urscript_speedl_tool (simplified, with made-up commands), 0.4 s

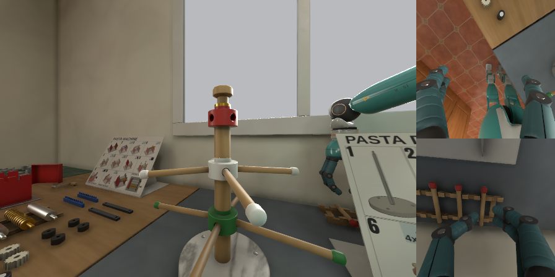R 407 150 415, 0 100 0, -96 0 28, 23, tips 0 -21 145, 12 20 147, -12 20 147. L -311 65 87, 1 100 0, 86 -1 51, 126, tips 0 75 145, 12 -74 147, -12 -74 147. Base. Head -31 0. Camera 254, 0 0 100, 100 0 0

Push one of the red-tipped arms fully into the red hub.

right: speedl(in_tool([-0.010, -0.021, 0.048, -0.01, 0.03, 0.31]), a=5)
right: rq_move(208)
right: set_thumb([0.000, 0.000, 0.000])
right: set_index([0.000, 0.000, 0.000])
right: set_middle([0.000, 0.000, 0.000])
left: speedl(in_tool([0.000, 0.000, 0.000, 0.00, 0.00, 0.00]), a=5)
left: rq_move(0)
left: set_thumb([0.000, 0.000, 0.000])
left: set_index([0.000, 0.000, 0.000])
left: set_middle([0.000, 0.000, 0.000])
set_base([0.000, 0.000, 0.000])
set_head([0.00, 0.00])
